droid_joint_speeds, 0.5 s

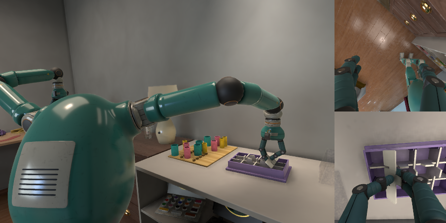R joints 117 132 -121 75 111 -73 -100, 216 -739 67, 2 2 -100, 50 87 3, 0, tips 0 -1 137, 12 13 148, -12 14 148. L joints 32 124 12 107 -52 97 -60, 375 381 299, 0 0 -100, 0 -100 0, 126, tips 0 75 145, 12 -74 147, -12 -74 147. Torso joints 407. Base. Camera -668 -456 404, 98 18 -12, 17 -98 -7

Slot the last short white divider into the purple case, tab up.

[-0.04, 0.04, 0.15, -0.01, -0.04, -0.11, 0.00, 1.00, 0.000, 0.000, 0.000, 0.000, 0.000, 0.000, 0.000, 0.000, 0.000, 0.03, -0.03, -0.02, 0.01, -0.02, 0.02, 0.00, 0.00, 0.000, 0.000, 0.000, 0.000, 0.000, 0.000, 0.000, 0.000, 0.000, 0.001, 0.000, 0.000, 0.000]
